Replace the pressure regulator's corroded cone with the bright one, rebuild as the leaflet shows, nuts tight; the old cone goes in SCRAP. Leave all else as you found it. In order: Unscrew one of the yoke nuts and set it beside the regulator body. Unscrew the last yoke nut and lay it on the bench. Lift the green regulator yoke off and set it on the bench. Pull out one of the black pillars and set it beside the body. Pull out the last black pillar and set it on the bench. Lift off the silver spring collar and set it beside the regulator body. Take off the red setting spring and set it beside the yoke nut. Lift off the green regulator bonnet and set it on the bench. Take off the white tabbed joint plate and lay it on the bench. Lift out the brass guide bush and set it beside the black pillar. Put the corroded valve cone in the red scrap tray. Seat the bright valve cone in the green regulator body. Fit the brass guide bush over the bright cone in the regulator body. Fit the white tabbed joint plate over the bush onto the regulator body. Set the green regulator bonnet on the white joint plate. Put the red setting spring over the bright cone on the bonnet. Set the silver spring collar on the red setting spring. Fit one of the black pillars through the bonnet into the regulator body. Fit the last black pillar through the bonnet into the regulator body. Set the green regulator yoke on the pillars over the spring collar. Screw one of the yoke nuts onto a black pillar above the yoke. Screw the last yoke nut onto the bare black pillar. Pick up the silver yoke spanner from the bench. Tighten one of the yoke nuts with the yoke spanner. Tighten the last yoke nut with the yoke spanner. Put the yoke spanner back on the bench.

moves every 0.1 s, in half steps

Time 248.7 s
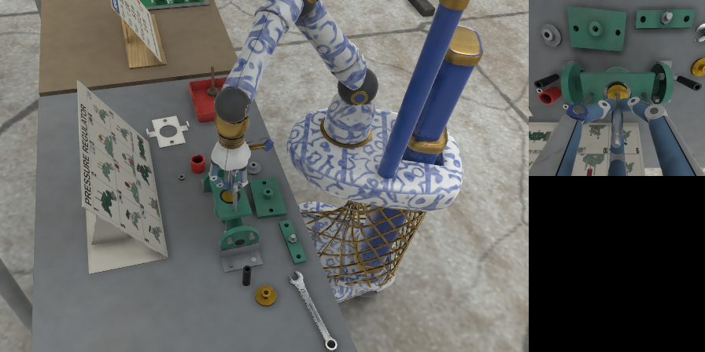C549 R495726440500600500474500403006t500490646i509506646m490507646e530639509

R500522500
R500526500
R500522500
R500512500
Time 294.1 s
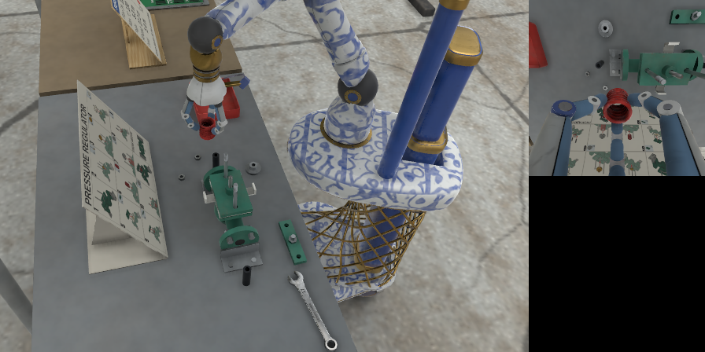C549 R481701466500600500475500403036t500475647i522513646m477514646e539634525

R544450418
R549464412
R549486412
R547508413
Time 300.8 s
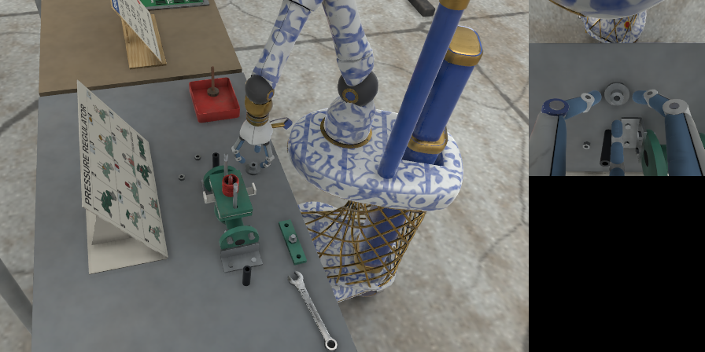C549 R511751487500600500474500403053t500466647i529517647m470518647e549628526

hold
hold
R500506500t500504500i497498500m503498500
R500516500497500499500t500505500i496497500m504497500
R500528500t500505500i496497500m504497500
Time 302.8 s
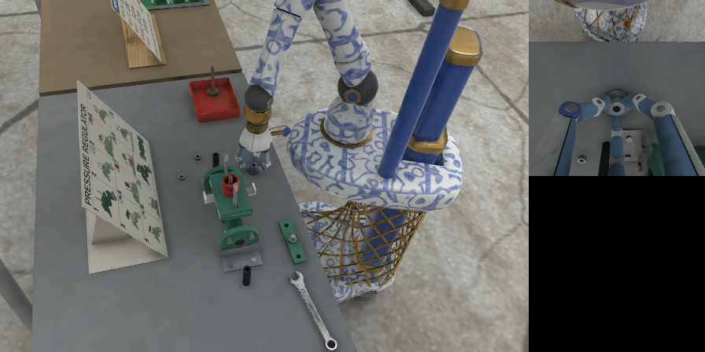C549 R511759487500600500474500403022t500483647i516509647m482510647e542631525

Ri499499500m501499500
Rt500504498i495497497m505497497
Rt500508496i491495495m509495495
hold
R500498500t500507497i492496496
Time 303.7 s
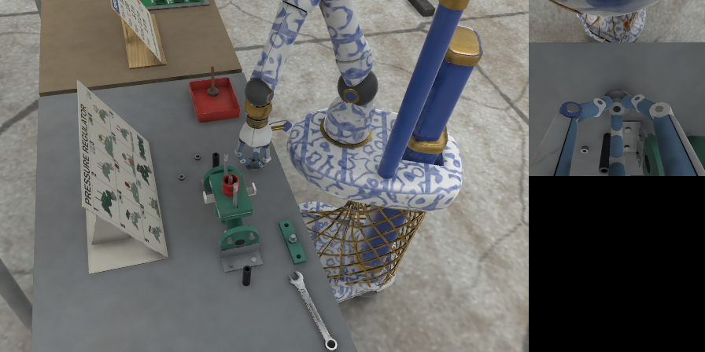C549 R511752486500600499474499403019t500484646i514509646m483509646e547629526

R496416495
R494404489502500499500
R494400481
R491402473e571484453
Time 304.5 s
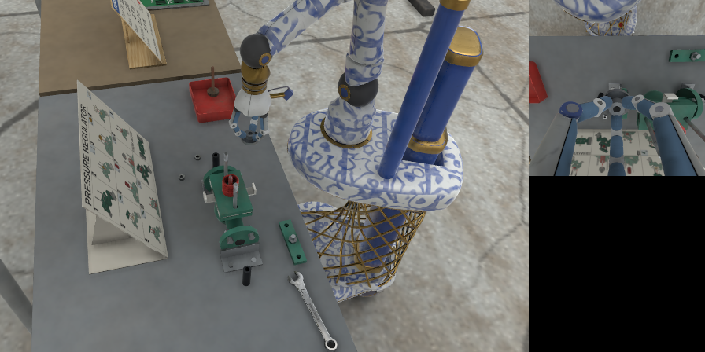C549 R506712473499600500475500403019t500484646i514509646m483509647e572621513

R475428426e420514545
R471440419i493494496m509495496
R468454410
R468470405498500501500
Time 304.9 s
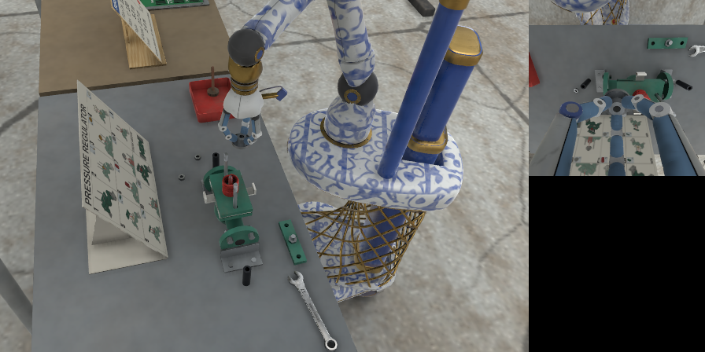C549 R500701455500600500474500403019t500483646i514508646m483509646e554626519

R471490406
R474510414
R480532441
R491546472
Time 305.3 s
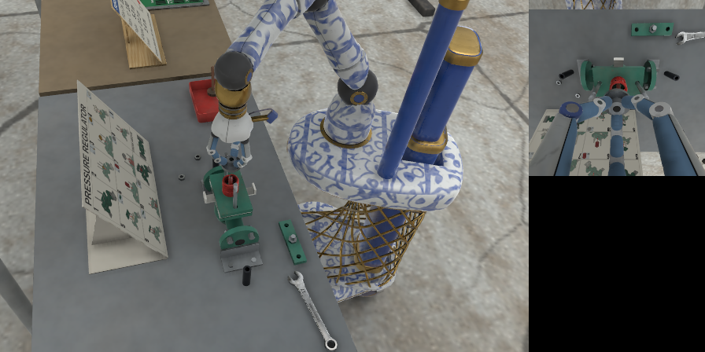C549 R495705440501600501474501403019t500483646i514508646m483509646e538634510

R497540492
R499528498
R500514500
R501504502
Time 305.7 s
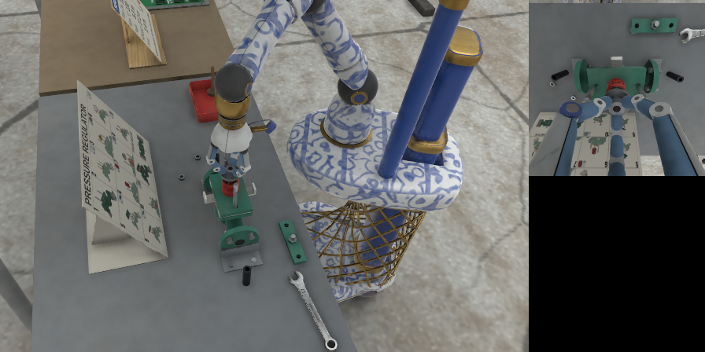C549 R495711439500600500474500403019t500483646i514508646m483509646e536635509

hold
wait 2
R500500500
R500506500
R501510502
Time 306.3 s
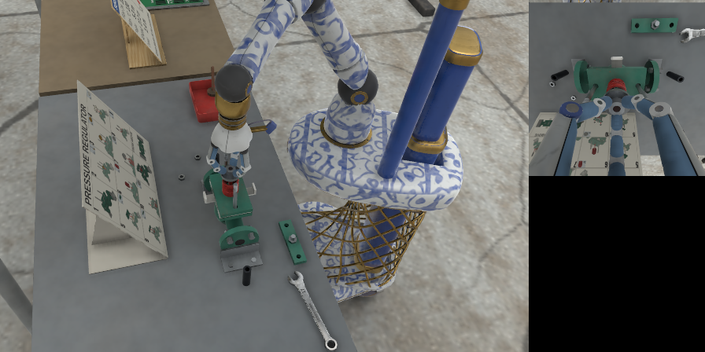C549 R495711439500600500474500403019t500483646i514508646m483509646e536635509

R501510502
R500508500
R500508500
R500510500
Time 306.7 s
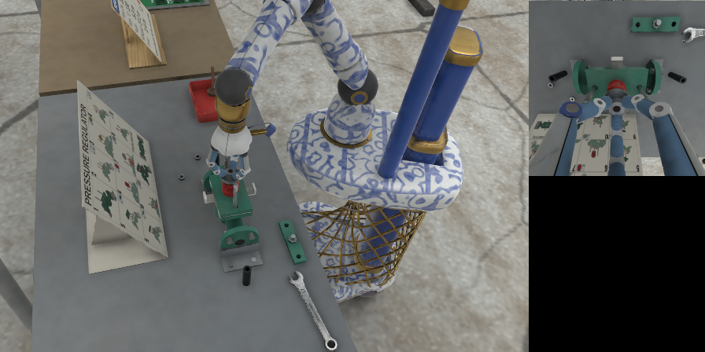C549 R495713440500600500474500403019t500483646i514508646m483509646e535635509

R500510500
R500508500
R500508500e493506504
R501506502
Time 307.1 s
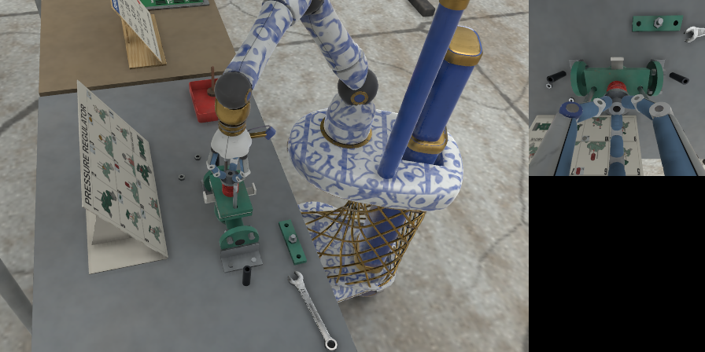C549 R495716440500600500474500403019t500483646i514508646m483509646e534636510

R501504502
Ri492496496m507494496
hold
hold
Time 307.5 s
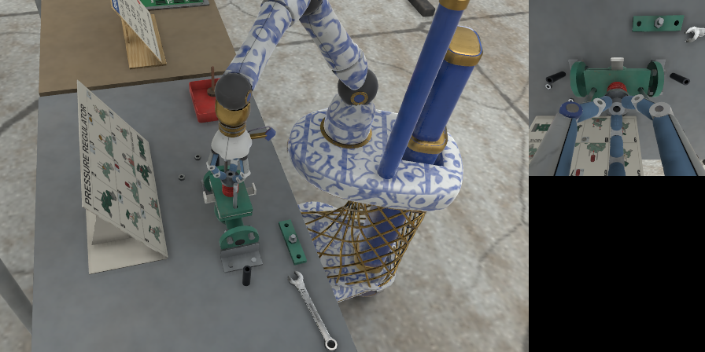C549 R495716440500600500474500403019t500483646i514508646m483509646e534636510

hold
R500498500t500505498i494496497m506496497
R500496500t500502499i498498499m503498499
R500488500t500499500i501500500m500501500
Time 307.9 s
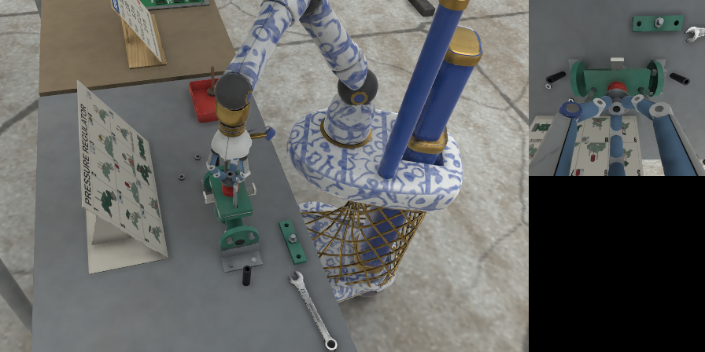C549 R495716440500600500474500403020t500483647i514508646m483509646e534636510

R500478500500498500500t500499500i501501500m499501500
R499458504500496500500t500498500i501501500m498501500
R496440514500492500500t500496500i504503500m496502500
R492434539500486500500t500493500i506504500m495503500
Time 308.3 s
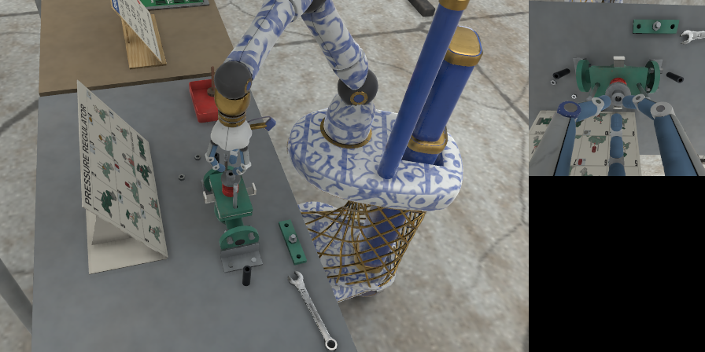C549 R495708441500600500477500403024t500480647i516509647m481510647e536635511

R483442563500484500500i506503500m497502500
R477464583500482500500
R474488593502480499500
R475512595502480499500e519492551
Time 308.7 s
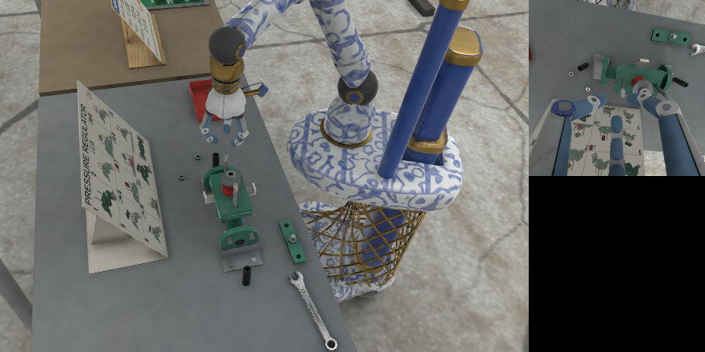C549 R490699457500600499491499400034t500475647i522512647m478512647e543631520

R476532592502482499500e513498551
R478550585502482499500
R480564574502482499500
R483576563500482500500
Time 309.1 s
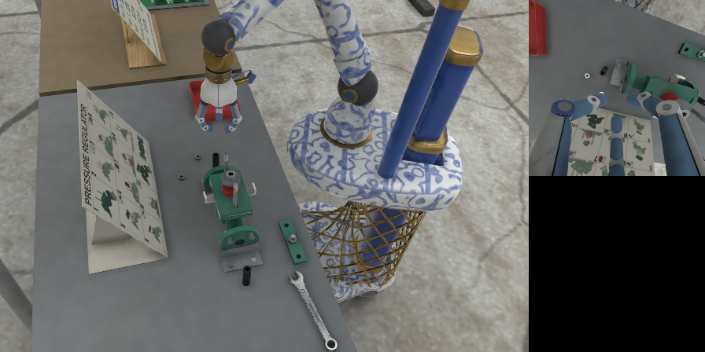C549 R486709475500600500504500400035t500475647i522512647m478512647e545631530

R485584551500482500500
R490590539500480500500
R492592528501480502500
R495586516501484502500e462528519
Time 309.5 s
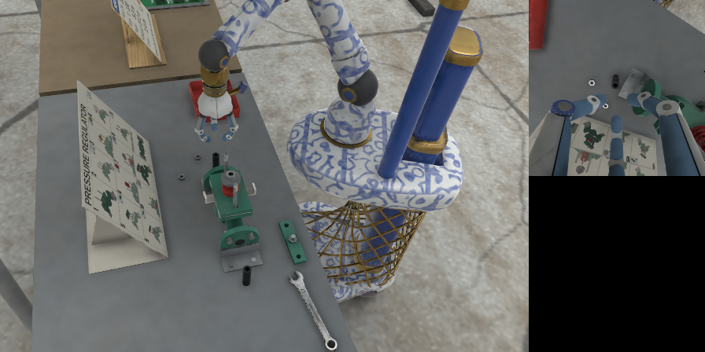C549 R483729484500600500519499402035t500475647i522513647m478512647e539636536

R499574509500486500500
R499552504500490500500
R501530502
R502512499501498502500
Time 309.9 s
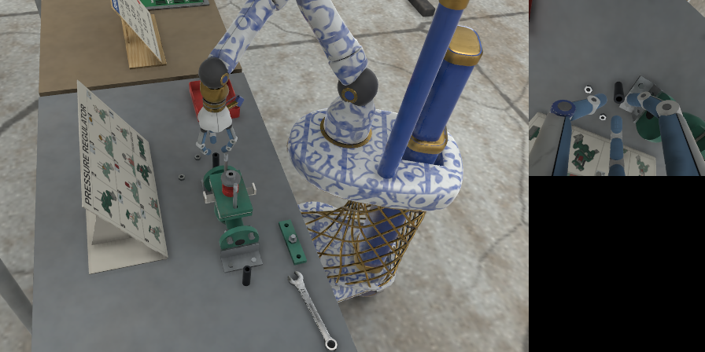C549 R483741486500600500526500403035t500475647i522512647m478512647e533640538

R500504500
hold
hold
hold
R501510497t500502499i498499499m502499499
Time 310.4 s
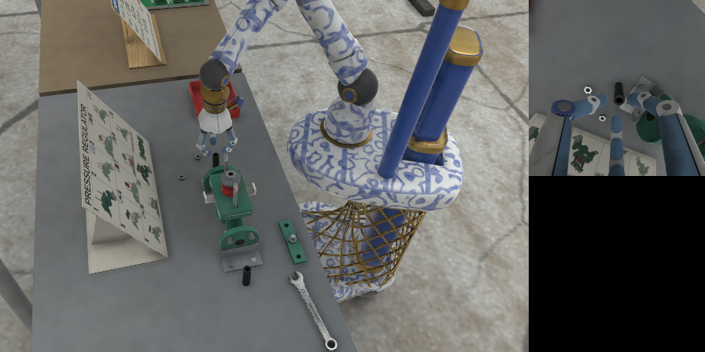C549 R483741486500600500526500404035t500475647i522512647m478512647e533640538

R502524493t500505498i494497497m507497497
R503540495t500501500i499499500m502500500
R501548497t500503499i496498499m504498499
R500540500t500504499i494497498m505497498
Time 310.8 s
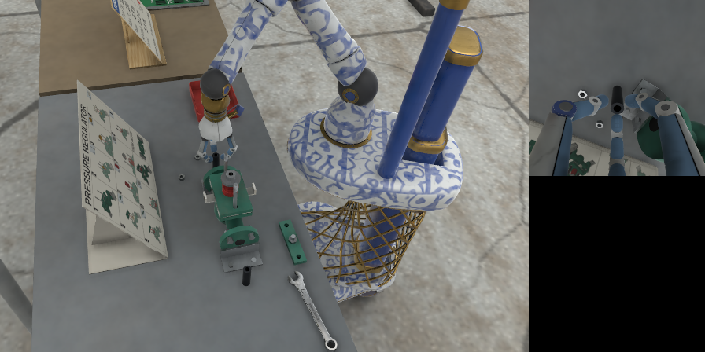C549 R483749485500600500526500404028t500478646i519511645m482511646e529643537

R500526500t500498501i502501501m498501501
R502512499t500497502i503502502
hold
Ri502501501
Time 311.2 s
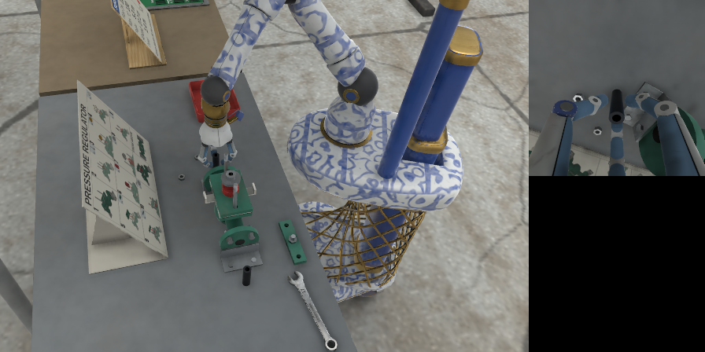C549 R483753485500600500526500404031t500476647i520511647m480512646e527644536

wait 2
Rt500506500i496497500m504498500
hold
Rt500506500i495497500m504497500
Rt500506500i495498500m504497500
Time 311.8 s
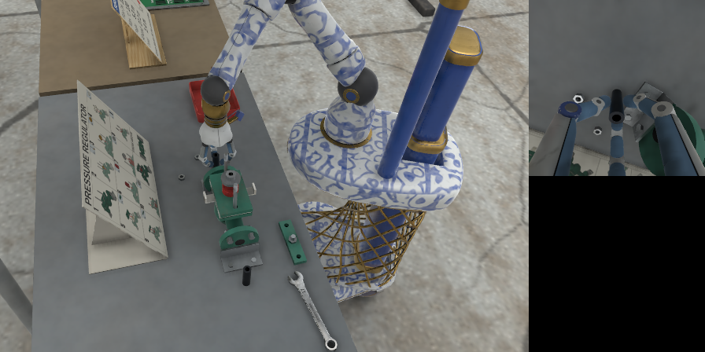C549 R483753485500600500526500404022t500482647i516509647m483510646e527644536

Rt500506500i495498500m504497500
Rt500506499i495497500m504498500
Rt500503499i498498499m502499499
Rt500505497i493496496m506497497
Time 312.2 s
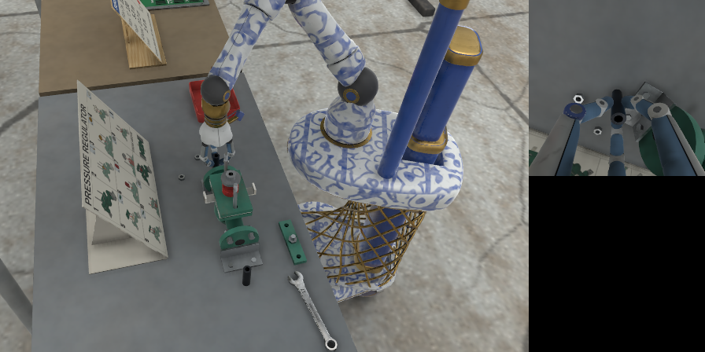C549 R483753485500600500526500404016t500486648i514508648m485509647e527644536

Rt500506497i492495495m508496496
Rt500506497m507496496
R500494500
R500484500
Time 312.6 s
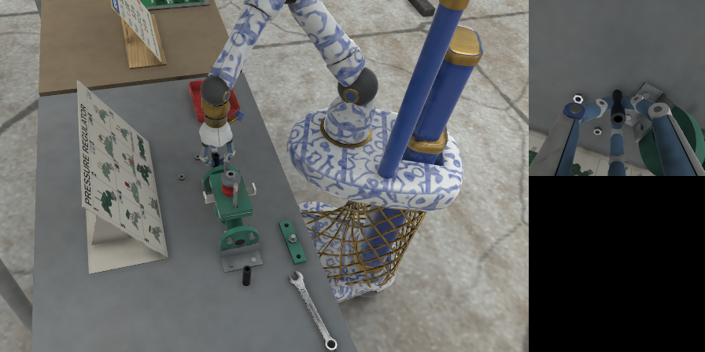C549 R483753485500600500526500404015t500486647i513508647m486508646e527644536

R500466500
R500444500
R501424497e534476508
R503410491
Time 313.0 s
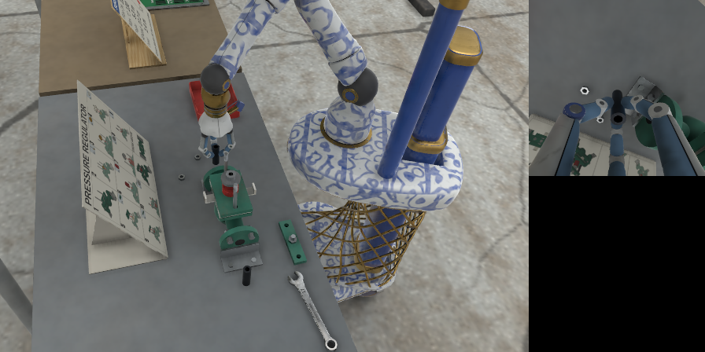C549 R483741484499600500526500404015t500486647i513508647m486508646e533640537

R505402484
R507400477
R509404470
R510406461
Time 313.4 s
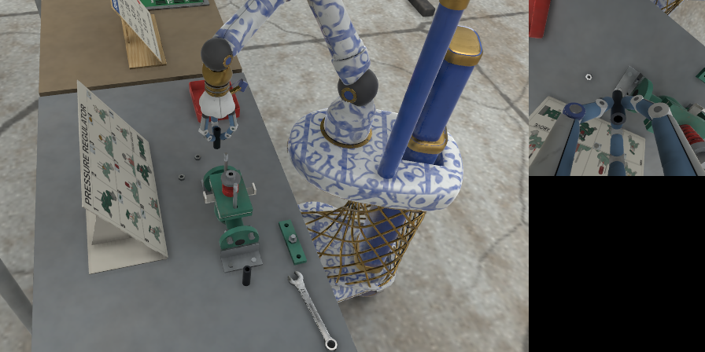C549 R485720480499600500526500404015t500486647i513508647m486508646e541634534

R511410452
R515416442
R516426434
R520434426e486502463
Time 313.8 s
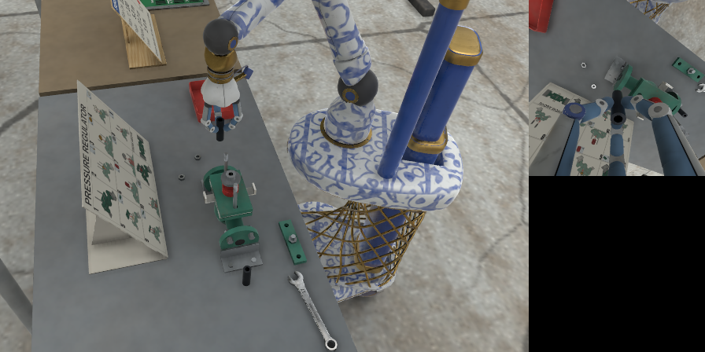C549 R488702468500600500526500404015t500486647i513508647m486508646e543631527

R521448423
R518468427
R515490444
R508510472
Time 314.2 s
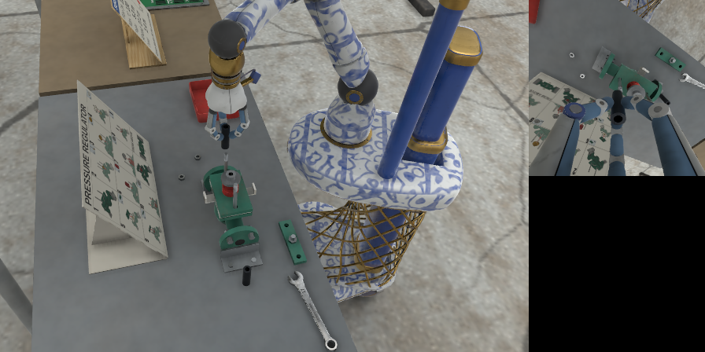C549 R492695453500600500527500404015t500486647i513508647m486508646e539633519

R502514493
hold
hold
hold
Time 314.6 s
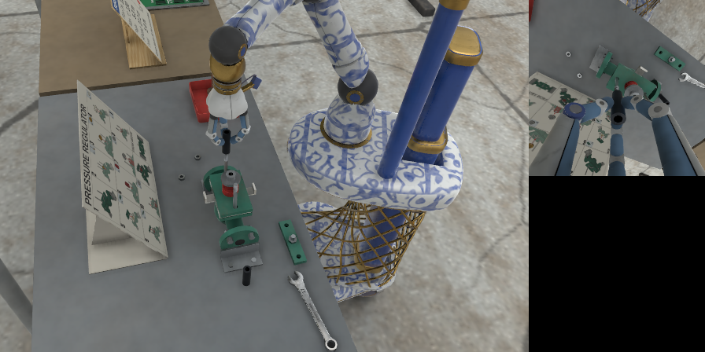C549 R492697452500600500526500404015t500486647i513508647m486508646e539633519

hold
R500500500
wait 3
R500500500
R500506500
R499510503
